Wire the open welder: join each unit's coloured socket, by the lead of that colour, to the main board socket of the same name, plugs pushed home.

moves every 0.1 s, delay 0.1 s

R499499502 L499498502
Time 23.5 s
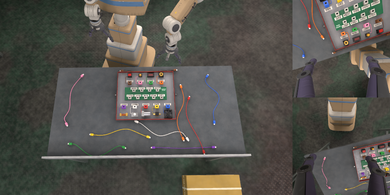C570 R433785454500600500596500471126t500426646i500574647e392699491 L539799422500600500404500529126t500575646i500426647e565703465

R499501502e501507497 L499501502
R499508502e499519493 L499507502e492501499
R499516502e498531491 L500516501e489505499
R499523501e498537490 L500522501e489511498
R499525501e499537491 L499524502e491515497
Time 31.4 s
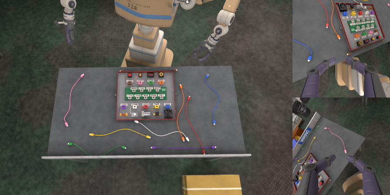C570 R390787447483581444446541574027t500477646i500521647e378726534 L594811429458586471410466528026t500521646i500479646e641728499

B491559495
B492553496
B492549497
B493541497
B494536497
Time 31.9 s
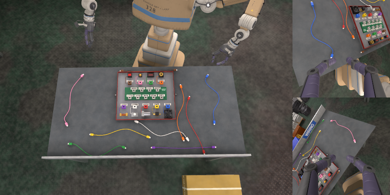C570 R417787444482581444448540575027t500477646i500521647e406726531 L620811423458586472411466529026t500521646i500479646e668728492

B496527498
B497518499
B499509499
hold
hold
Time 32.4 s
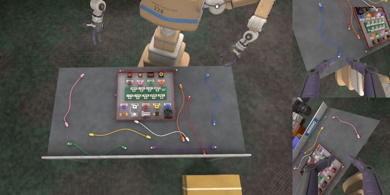C570 R425787443482581444448541575027t500477646i500521647e414726530 L628811421458586472411466530026t500521646i500479646e677728489

hold
L501499501
hold
hold
hold
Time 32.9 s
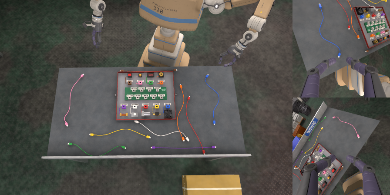C570 R425787443482581444448541575027t500477646i500521647e414726530 L628811421458586472411466530026t500521646i500479646e676728490

L495508505498500504500
L490519509497499509500
L484531510496499514500
L478540510497500516500
L475545504500501513500
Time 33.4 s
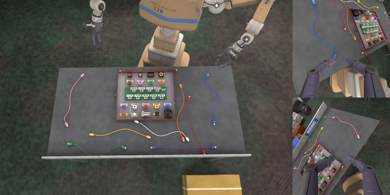C570 R425787443482581444448541575027t500477646i500521647e414726530 L620824424443576468418452531026t500521646i500479646e680737489

L474544497504503507500
L472542492508506501500
L473536489511509496500
L478526489512510492500
L484516491512509490500
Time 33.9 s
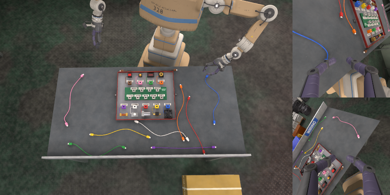C570 R425787443482581444448540575027t500477646i500521647e414726530 L607845420439578487423446533026t500521646i500479646e679759467

L489508493511509487500
L491503494511509486500
L495500495509509485500
L497499497508509485500e469512461
L500497499508509484500
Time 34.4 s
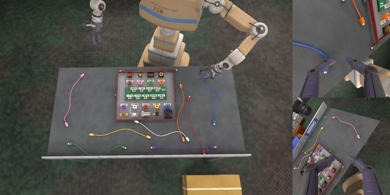C570 R425787443482581444448540575027t500477646i500521647e414726530 L603848417459591512417458537026t500521646i500479646e666771448

L503496500507509483500e467495465
L505496502506509483500e468485468
L506494502505509483500e467476469
L508493502504509483500e467471473
L510493502504509483500e465470476
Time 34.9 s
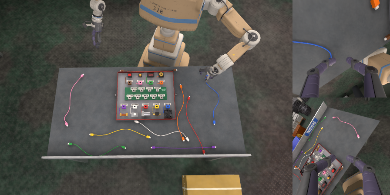C570 R425787443482581444448540575027t500477646i500521647e414726530 L607846417491596526414479547026t500522646i500479646e650763432

L511493503504509483500e464474479
L510493504503508483500e463477483
L509493503502507486500e468484488
L507494503502506489500e473488491
L505497503e484495496
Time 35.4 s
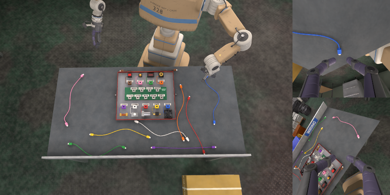C570 R424787443482581444448541575027t500477646i500521647e414726530 L612843418521593530419499558026t500522646i500479646e635752425

hold
hold
L500498501500500500500
L500501501
L501511502502499499500e490505496
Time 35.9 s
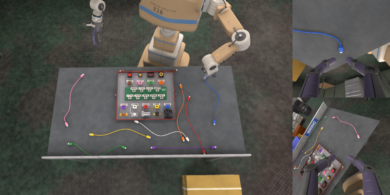C570 R425787443482581444448541575027t500477646i500521647e414727531 L613843419522592531419500559026t500522646i500479646e633751425

L502522502503498498500e481509495
L501524501502499498500e482509494
L501522501t500496500i500504500e486509496
L500515501e492507497
L501509502i500504500e496506499
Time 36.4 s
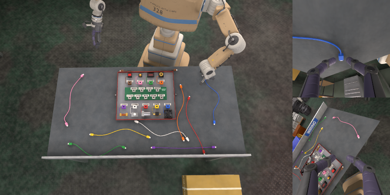C570 R424787443482581444448541575027t500477646i500521647e414727531 L613854419524591534418500558021t500519646i500481646e627756422

L500503501t500496500i500504500
Lt500496500i500504500
hold
Lt500495500i500505500
Lt500496500i500505500
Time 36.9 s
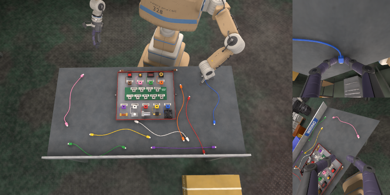C570 R424787443482581444448541575027t500477646i500521647e414727530 L613855419525591534418500558016t500515646i500483647e627756422

Lt500495500i500506500
Lt500495500i500502500
Lt500495500
Lt500491496i500516494
L500500501t500482490i500531484
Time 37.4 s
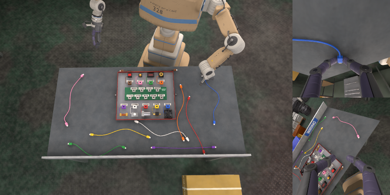C570 R424787443482581444448541575027t500477646i500521647e414727530 L613855419525591534418500558012t500511647i500482648e626756422

L497489498498499501500t500475484i500542474
L490477495495498502500i500540475
L478477487490496503500t500481489i500533482
L468485480485494503500t500488494i500525489
L463492475482493504500t500491496i500520492
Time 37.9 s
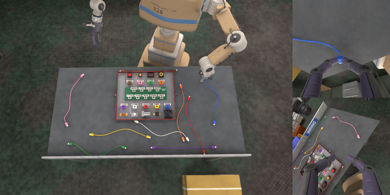C570 R425787443482581444448541575027t500477646i500521647e414726530 L606848414520595525416504554007t500509645i500485646e628751423

L463494474481493504500
L464495474482493505500t500488494i500522490
L465495476482494505500t500484493i500525488
L465495475481494505500t500487494i500521490
L466495476482493505500t500485493i500525488
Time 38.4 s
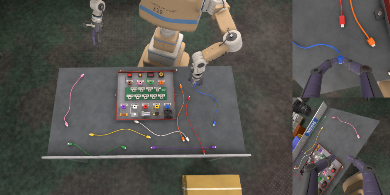C570 R424787443482581444448541575027t500477646i500521647e414726530 L585845398511599491409514538008t500510645i500485647e619749422

L468495477482493506500t500482491i500529485
L469495478482494506500t500480489i500532482
L468494478481494506500t500477487i500535479
L468494478481494506500t500475485i500538476e474503500
L469495479482494506500e472504501
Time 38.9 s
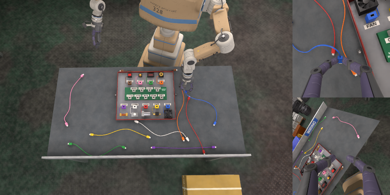C570 R424787443482581444448541575027t500477646i500521647e414726530 L569843385505593463404515523007t500510645i500486646e611750421

L470495479482494506500
L472494480482494506500t500476486
L473494481481494507500
L473495482481494507500
L474495483482495507500
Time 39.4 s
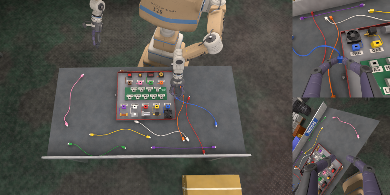C570 R424787443482581444448541575027t500477646i500521647e414727531 L551840372501574433400508506007t500509645i500486646e593755423

L476495484482495507500
L478495485482495507500
L481495487485496506500
L486496491489497505500
L494498496493498503500t500478488i500536479
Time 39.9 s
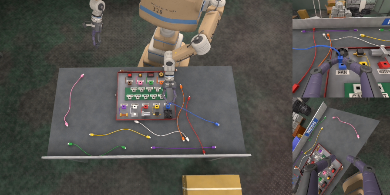C570 R424787443482581444448541575027t500477646i500521647e414727530 L539838364501553415400497497007t500509645i500486646e580764427

L499499499t500484492i500528486
Lt500490496i500519492
hold
Lt500489495
hold
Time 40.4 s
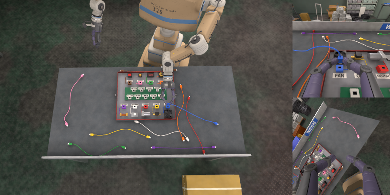C570 R424787443482581444448541575027t500477646i500521647e414727530 L538838363501551414400496497008t500510646i500486647e579765427

L503498501
hold
L503499500
hold
hold
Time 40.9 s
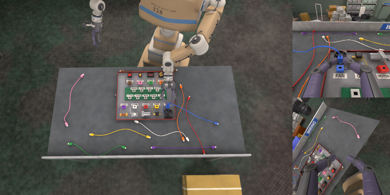C570 R424787443482581444448541575027t500477646i500521647e414727530 L539838363501551414400496497008t500510646i500486647e580765427

hold
hold
hold
hold
hold
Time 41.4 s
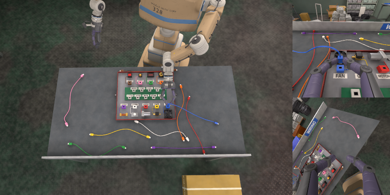C570 R424787443482581444448541575027t500477646i500521647e414727530 L539838363501551414400496497008t500510646i500486647e580765427

hold
hold
hold
hold
hold
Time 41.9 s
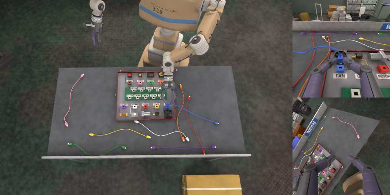C570 R424787443482581444448541575027t500477646i500521647e414727530 L539838363501551414400496497008t500510646i500486647e580765427

hold
hold
hold
hold
hold
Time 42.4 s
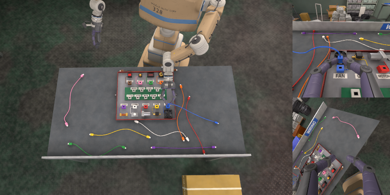C570 R424787443482581444448541575027t500477646i500521647e414727530 L539838363501551414400496497008t500510646i500486647e580765427

hold
hold
hold
hold
hold
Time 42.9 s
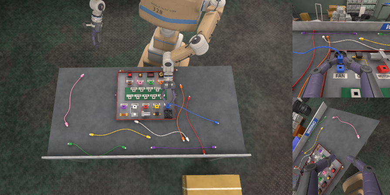C570 R424787443482581444448541575027t500477646i500521647e414727530 L539838363501551414400496497008t500510646i500486647e580765427

hold
hold
L501508507497501500500
L501517511494501500500
L501516507495501500500e497521504
L502509500e502513501
